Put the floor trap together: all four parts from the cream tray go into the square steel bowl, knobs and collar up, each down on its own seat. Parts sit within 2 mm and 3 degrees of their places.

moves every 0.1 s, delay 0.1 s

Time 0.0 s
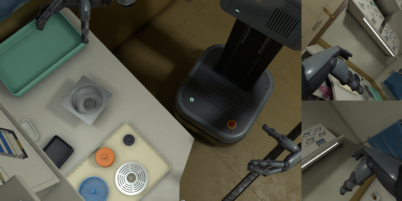C573 R447722363471512405406477526096t517487622i529606624m506607625r482607621e504745486 L580772299409506540540516590096t517513622i529394624m506393625r482393621e700756356

hold
Rm500498500
Rm500481499r501490501
Rm500456486r504458495
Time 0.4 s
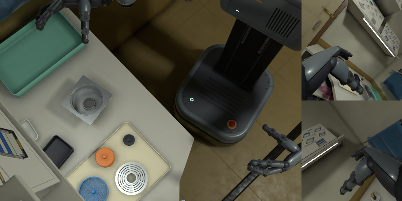C573 R447722363471512405406477526096t517487622i529606624m506606625r482607621e504745486 L580772299409506540540516590096t517513622i529394624m506393625r482393621e700756356

Ri500499500m500444464r505436468
Rm500456457r504446448
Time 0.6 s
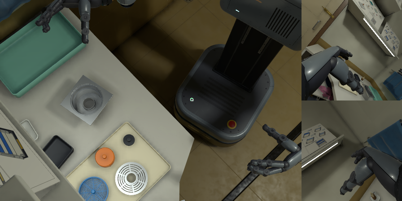C573 R447722363471512405406477526087t517487622i529606624m506576619r484581621e504745486 L580772299409506540540516590096t517513622i529394624m506393625r482393621e700756356

Rm500479467r501474452
Rr500495474
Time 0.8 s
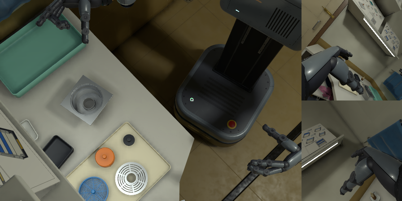C573 R447722363471512405406477526072t517487622i529605624m506546587r487541583e504745486 L580772299409506540540516590096t517513622i529394624m506393625r482393621e700756356

Rm500498493r500500492
Ri500499501m500500495r500500497
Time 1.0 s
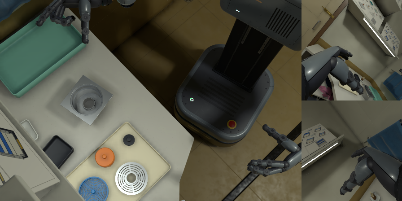C573 R447722363471512405406477526071t517487622i529605624m506544579r487540569e504745486 L580772299409506540540516590096t517513622i529394624m506393625r482393621e700756356

R499504497t500506502i499489502e499506497
R498511493501501502500t500511502i498483502e497516490
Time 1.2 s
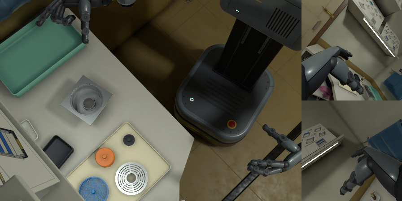C573 R447722363471512405406477526071t517487622i529605624m506544576r487540567e504745486 L580772299409506540540516590096t517513622i529394624m506393625r482393621e700756356

R498519487503502503500t500512502i499486501e495525485
R498528479505502503500t500511500i499490499e493530479
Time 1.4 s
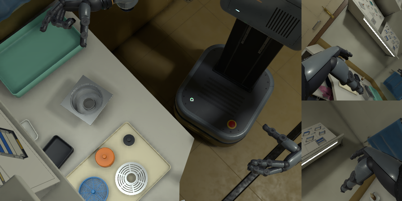C573 R447724362470512405407475526062t517492623i528595626m506544575r487540567e503749484 L580772299409506540540516590096t517513622i529394624m506393625r482393621e700756356

R501533472508501503500t500510499i499491499e492531473
R504535467512500502500t500509500i499490500e489527470
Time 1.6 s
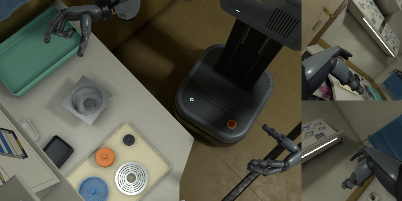C573 R446732356468516407408471527048t517501624i527587625m506544575r487540567e501755479 L580772299408506540540516590096t517513622i529394624m506393625r482393621e700756356

R507534465515500501500t500511500i499488500e481511472
R510531466517499500500t500512500i499488500
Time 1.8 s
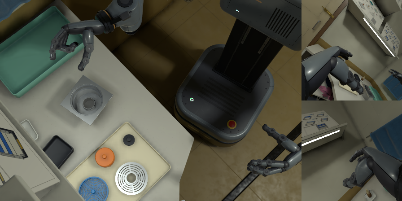C573 R447741349467525409409467524039t517506624i527580625m506544575r487540567e499762472 L580772299408506540540516590096t517513622i529394624m506393625r482393621e700756356

R510527468518499499500t500510500i499489500
R510524470518499499500t500508500i500495500
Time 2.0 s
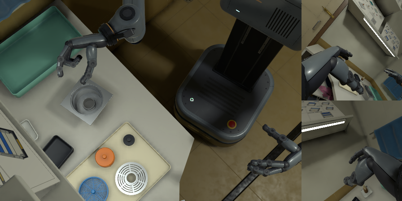C573 R449748341467536413409464519028t517514624i526573625m506544575r487540567e494761466 L580772299408506540540516590096t517513622i529394624m506393625r482393621e700756356

R510522471517499498500t500508500i500497500
R511520472517499497500t500498500i500498500e480496467
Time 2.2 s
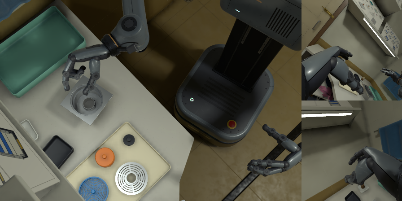C573 R451753335468548418408463514022t517518624i526569625m506544575r487540567e488760460 L580772299408506540540516590096t517513622i529394624m506393625r482393621e700756356

R511518473517498497500t500506499i499490498m500500499r500500499e482496465
R510517474517498497500t500502500i500499500m500499500r500500501e486498464
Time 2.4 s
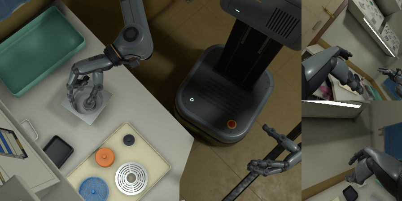C573 R454758329470559425407463509020t517519624i525568625m506544575r487540567e484760452 L580772299408506540540516590096t517513622i529394624m506393625r482393621e700756356

R509516475517499496500t500505499i500497499r500500499
R508516476517499496500t501512498i500493498m500500498r500500498
